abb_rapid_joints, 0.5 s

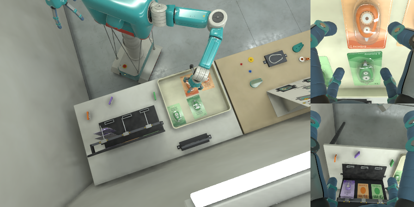R joints 149 41 -84 66 142 -115 -22, 333 -69 497, 0 0 -100, 0 100 0, 126, tips 0 -73 123, 72 0 123, 0 72 123, -72 0 123. L joints 115 123 -121 105 99 -79 -6, 304 605 99, 2 0 -100, -99 12 -2, 89, tips 0 51 123, 51 0 123, 0 -51 123, -51 0 123. Torso joints 335. Base. Camera 663 488 1201, -14 -5 -99, -38 93 0
T_ROB_R: MoveAbsJ [148.6,41.4,-84.2,66.5,142.1,-115.4,-22.3], vmax, fine, tool0;
T_ROB_R: g_MoveTo 126.1;
T_ROB_R: Set_thumb [0.0,-72.6,123.2];
T_ROB_R: Set_index [72.4,0.0,123.3];
T_ROB_R: Set_middle [0.0,72.4,123.3];
T_ROB_R: Set_ring [-72.4,0.0,123.3];
T_ROB_L: MoveAbsJ [115.4,122.8,-121.1,105.3,99.1,-79.4,-6.3], vmax, fine, tool0;
T_ROB_L: g_MoveTo 89.0;
T_ROB_L: Set_thumb [0.0,51.3,122.7];
T_ROB_L: Set_index [51.2,0.0,122.9];
T_ROB_L: Set_middle [0.0,-51.0,123.2];
T_ROB_L: Set_ring [-51.4,0.0,123.1];
Set_torso [334.9];
Set_base [0.0,0.0,0.0];

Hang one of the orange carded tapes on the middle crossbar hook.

T_ROB_L: MoveAbsJ [113.3,134.1,-120.3,101.6,95.8,-81.4,-20.2], vmax, fine, tool0;
T_ROB_L: g_MoveTo 88.9;
T_ROB_L: Set_thumb [0.0,50.9,122.6];
T_ROB_L: Set_index [51.5,0.0,122.9];
T_ROB_L: Set_middle [0.0,-51.4,123.2];
T_ROB_L: Set_ring [-51.9,0.0,123.0];
Set_base [0.5,0.0,0.0];
